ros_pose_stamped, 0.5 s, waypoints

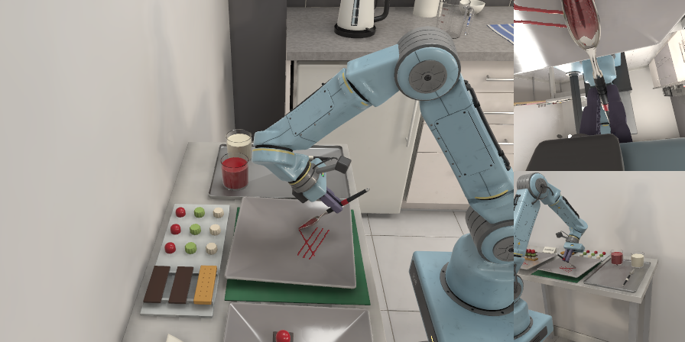R 390 -53 89, -70 4 -71, -6 -100 0, 9. Camera 507 718 728, 6 -81 -58, -100 -6 -2
pose: {position: {x: 0.3899, y: -0.0534, z: 0.0889}, orientation: {x: -0.924, y: 0.028, z: 0.381, w: 0.013}}
gripper: {position: 0.0093}

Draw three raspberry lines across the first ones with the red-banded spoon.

pose: {position: {x: 0.3879, y: -0.0561, z: 0.0952}, orientation: {x: -0.925, y: 0.028, z: 0.380, w: 0.012}}
gripper: {position: 0.0004}
